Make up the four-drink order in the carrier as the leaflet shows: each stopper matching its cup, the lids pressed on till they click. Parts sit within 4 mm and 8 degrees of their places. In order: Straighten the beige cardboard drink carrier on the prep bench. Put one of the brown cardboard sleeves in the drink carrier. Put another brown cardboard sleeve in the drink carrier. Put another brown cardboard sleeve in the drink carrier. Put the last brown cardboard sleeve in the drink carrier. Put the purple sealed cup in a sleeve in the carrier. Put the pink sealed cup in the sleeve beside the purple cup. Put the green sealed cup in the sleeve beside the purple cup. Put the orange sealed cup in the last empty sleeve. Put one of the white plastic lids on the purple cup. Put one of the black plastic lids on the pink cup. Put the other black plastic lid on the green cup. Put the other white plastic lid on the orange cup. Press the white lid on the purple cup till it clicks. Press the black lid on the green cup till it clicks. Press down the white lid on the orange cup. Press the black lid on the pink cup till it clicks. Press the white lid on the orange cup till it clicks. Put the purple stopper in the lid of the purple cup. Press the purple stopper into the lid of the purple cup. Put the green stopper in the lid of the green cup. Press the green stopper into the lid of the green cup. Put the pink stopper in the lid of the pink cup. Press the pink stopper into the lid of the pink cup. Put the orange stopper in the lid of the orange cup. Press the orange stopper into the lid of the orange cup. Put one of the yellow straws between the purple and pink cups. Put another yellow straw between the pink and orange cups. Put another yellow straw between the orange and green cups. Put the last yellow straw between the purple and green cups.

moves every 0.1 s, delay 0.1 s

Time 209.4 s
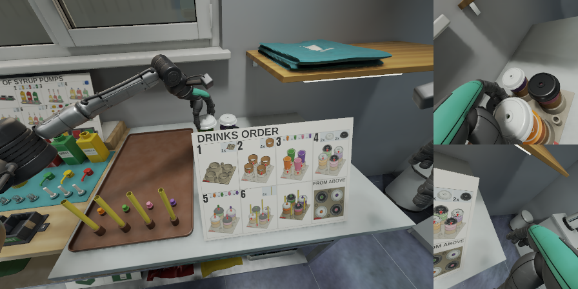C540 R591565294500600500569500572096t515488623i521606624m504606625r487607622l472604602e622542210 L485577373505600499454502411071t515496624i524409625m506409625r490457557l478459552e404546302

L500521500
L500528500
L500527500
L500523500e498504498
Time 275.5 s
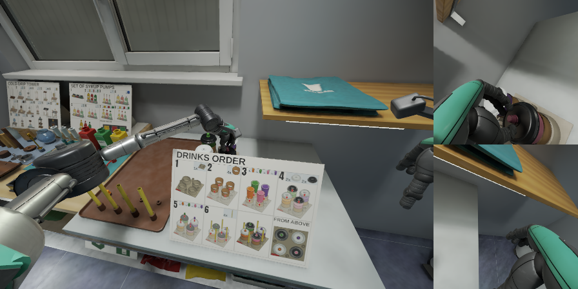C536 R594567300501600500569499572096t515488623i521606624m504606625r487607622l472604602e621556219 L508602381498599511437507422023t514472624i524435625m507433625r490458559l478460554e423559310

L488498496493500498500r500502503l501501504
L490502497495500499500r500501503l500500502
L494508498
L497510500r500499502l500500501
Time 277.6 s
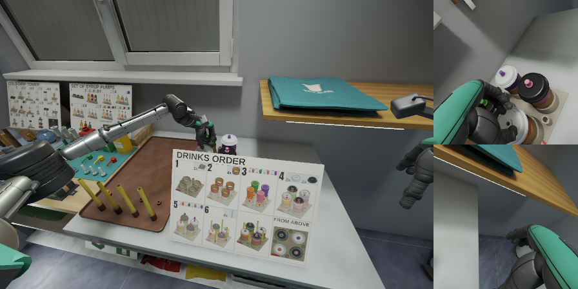C536 R594567300501600500569499572096t515488623i521606624m504606625r487607622l472604602e621556220 L483598379499600500435499424027t515474624i524432626m507433626r490460565l478461560e406556303

L444509493498505502500
L444511492498505502500
L444513490498505502500
L445513489499505502500
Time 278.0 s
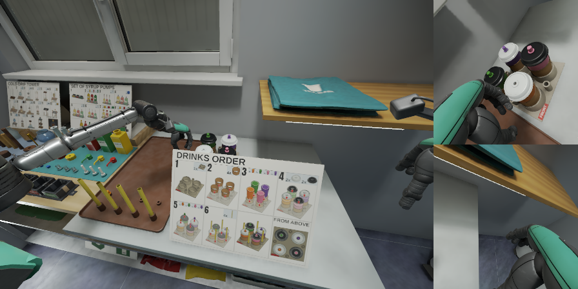C536 R594568300501600500569499572096t515488623i521606624m504606625r487607622l472604602e621556219 L460602376497600498431496428026t515474624i524433626m507433626r490460565l478461560e393554293

L445514487499505502500
L446515486498505502500
L446515486498505502500
L447515485498505502500
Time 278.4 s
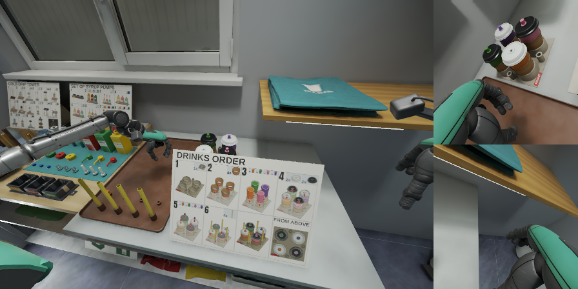C536 R594568300501600500569499572096t515488623i521606624m504606625r487607622l472604602e621556219 L437607371494600496426493433026t515474624i524433626m507433626r490460565l478461560e384551284

L447516483498504501500
L448516481498504501500
L448516480499504502500
L449516479499504502500
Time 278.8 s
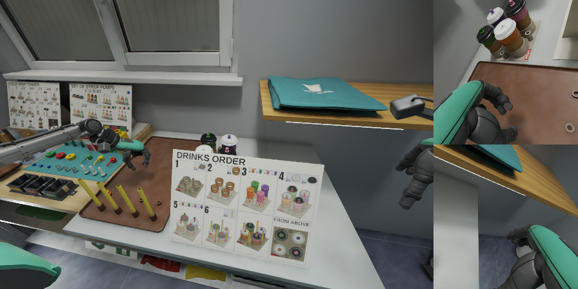C536 R594568300501600500569499572096t515488623i521606624m504606625r487607622l472604602e621556219 L415614365493600494422491438026t515474624i524433626m507433626r490460565l478461560e379547275

L449517478499504501500
L451518478499503501500
L457518480499502501500
L465516483
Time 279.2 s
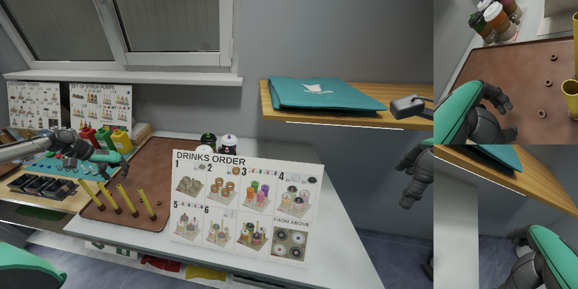C536 R594568300501600500569499572096t515488623i521606624m504606625r487607622l472604602e621556219 L394621356491599494420489442026t515474624i524433626m507433626r490460566l478461560e376543269

L480510489
L492504496
hold
hold
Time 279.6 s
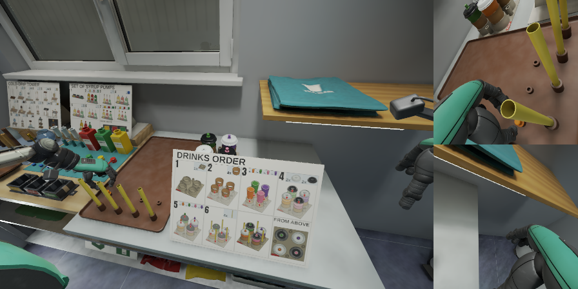C536 R594568300501600500569499572096t515488623i521606624m504606625r487607622l472604602e621556219 L384625351490599493419488442026t515474624i524433626m507433626r490460566l478461560e375542268

hold
hold
L499503498
L497508497
L497513498
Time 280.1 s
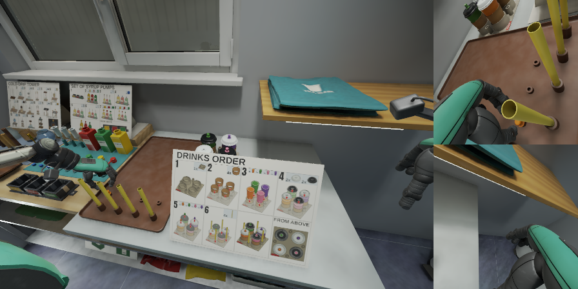C536 R594568300501600500569499572096t515488623i521606624m504606625r487607622l472604602e621556219 L384626351490599493419488443026t515474624i524433626m507433626r490460566l478461560e375542268

L499517500
L500518500
L500516500
L500509499
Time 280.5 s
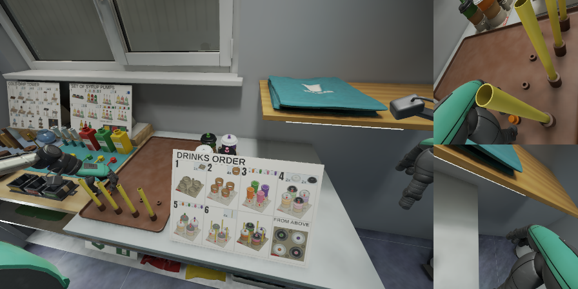C536 R594568300501600500569499572096t515488623i521606624m504606625r487607622l472604602e621556219 L383632351490599493419488443026t515474624i524433626m507433626r490460566l478461560e376544269

hold
hold
hold
Lt500497501i500507500m500506500
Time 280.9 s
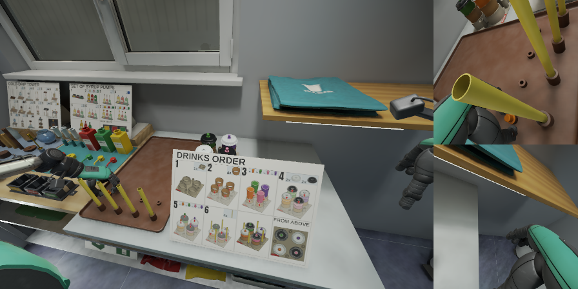C536 R594568300501600500569499572096t515488623i521606624m504606625r487607622l472604602e621556219 L383634351490599493419488443026t515474624i524433626m507433626r490460566l478461560e376545270

hold
Lt500496500i500507499m500506499
Lt500494500i500507500m500506500
Lt500494500i500506500m500505500
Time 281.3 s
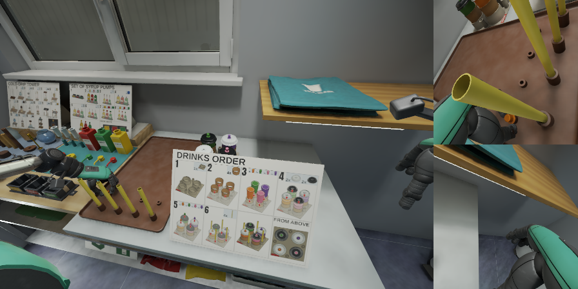C536 R594568300501600500569499572096t515488623i521606624m504606625r487607622l472604602e621556219 L383634351490599493419488443016t515471625i524440625m507440625r490460566l478461560e376545270

Li500506500m500505500
Lt500495499i500506499m500500499
Lt500497499i499503499m500503499
Lt500493498i499503499m499505498r500500499l501500499
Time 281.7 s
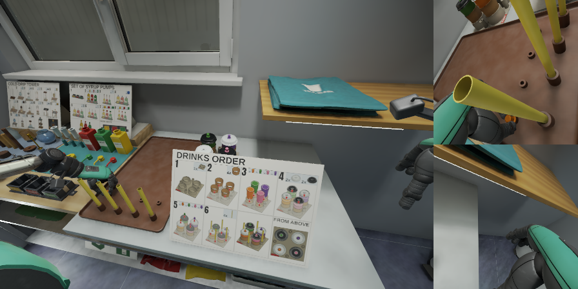C536 R594568300501600500569499572096t515488623i521606624m504606625r487607622l472604602e621556219 L383634351490599493419488443007t515466625i524446626m507441626r490460566l478461560e376545270

Lt501492497i498504498m499506497r500500497l501500497
L499495500t501491497
L499486500t501492498i499504498m500506498r500500497l501500497
L506477503m500503499r500500497l501500497
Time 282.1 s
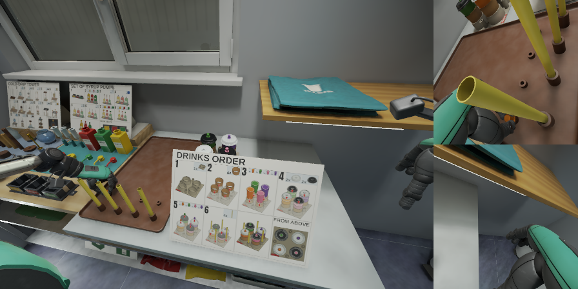C536 R594568300501600500569499572096t515488623i521606624m504606625r487607622l472604602e621556219 L383633351490599493419488443005t515464624i523446625m506443625r490460563l479461557e376545270

L519475506
L533476511500499500500r500500497l500500498
L543478516501496499500
L549479518501495499500r500499498l500499498
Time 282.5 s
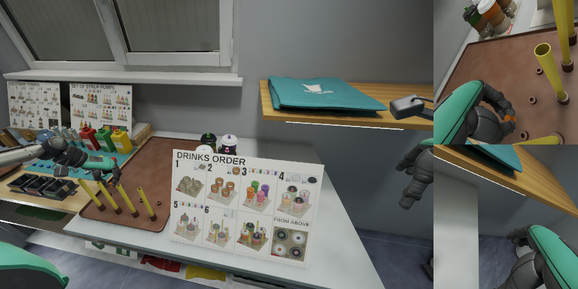C536 R594568300501600500569499572096t515488623i521606624m504606625r487607622l472604602e621556219 L392623354490599493420488442005t515464624i524446625m506443625r490460559l479461554e375542269

L551479519501494498500
L551479519502493498500
L551480519502492498500t500493498r499499499l500499499
L551481518502491498500
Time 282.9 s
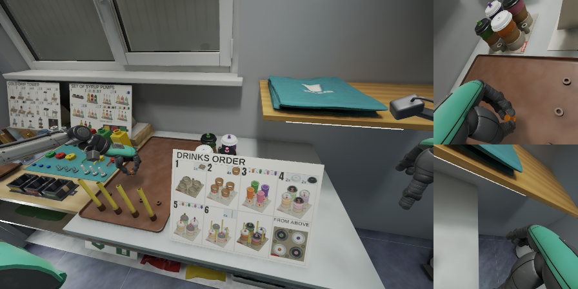C536 R594568300501600500569499572096t515488623i521606624m504606625r487607622l472604602e621556219 L413615362492600494425491434005t515464624i524446625m506443625r490460558l479460553e377544272

L551481518502490498500e509507518
L551481518502490498500t501493498r500498499e512509521
L552481518502491498500e515510524
L551483517501491498500
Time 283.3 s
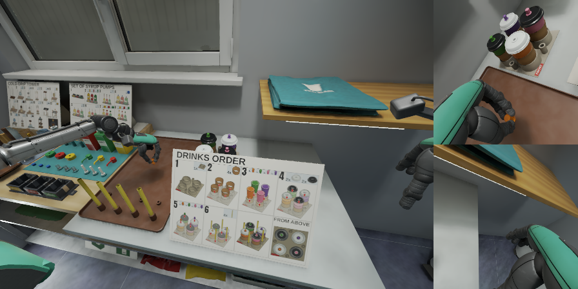C536 R594567300501600500569499572096t515488623i521606624m504606625r487607622l472604602e621556219 L435607369496600496434494425005t515464624i524446625m506443625r490458557l478459552e381548279

L551482519502491498500
L552483519502491498500
L552484518502492498500
L552487518501492499500
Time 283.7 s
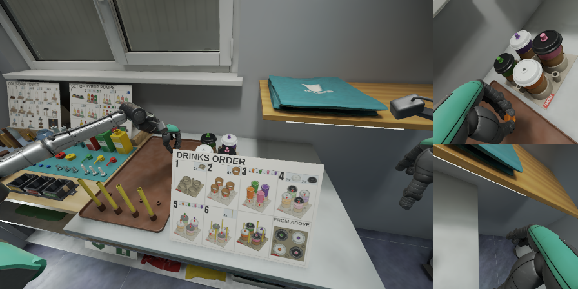C536 R594568300501600500569499572096t515488623i521606624m504606625r487607622l472604602e621556219 L456600376498600498444498417005t515464624i524446625m506443625r490457557l478459552e389553290

L553491519501493499500
L549498517501495499500
L541507514t501492497i499505498l500499499
L528510509t501491497m500505498
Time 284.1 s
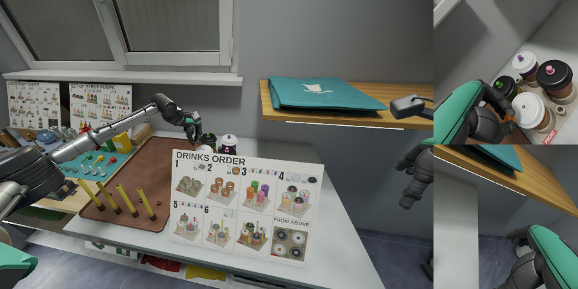C536 R594568300501600500569499572096t515488623i521606624m504606625r487607622l472604602e621556219 L477598383500600499451499413005t515464624i524446625m506443625r490457557l478459552e404557302

L513506505t501490497i499506498
Lt501492497i499505498r500500499
Lt501493498i499504499m500504499
hold
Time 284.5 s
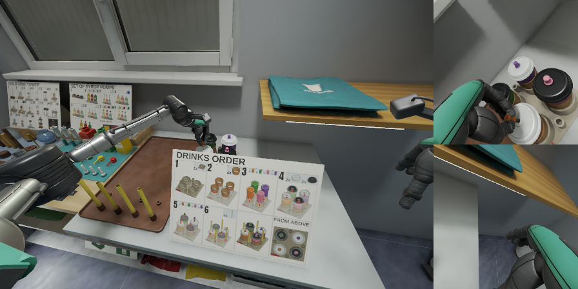C536 R594568300501600500569499572096t515488623i521606624m504606625r487607622l472604602e621556219 L482600386500600500451500413004t515464624i524447625m506443625r490457556l478458551e410559305

hold
L503503498501499503500
L505505497501499505500e504497503
L504506498501500505500
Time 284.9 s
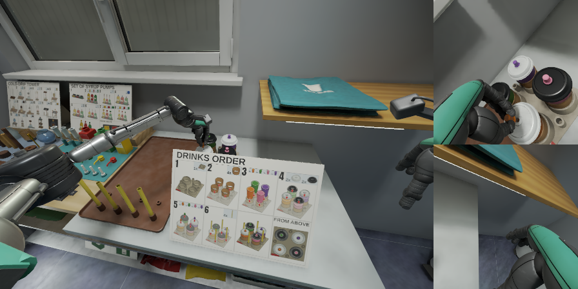C536 R594568300501600500569499572096t515488623i521606624m504606625r487607622l472604602e621556219 L482601385497600501452499413004t515464624i524447625m506443626r490457556l478458551e410559305

L501503500
L500503500
hold
hold
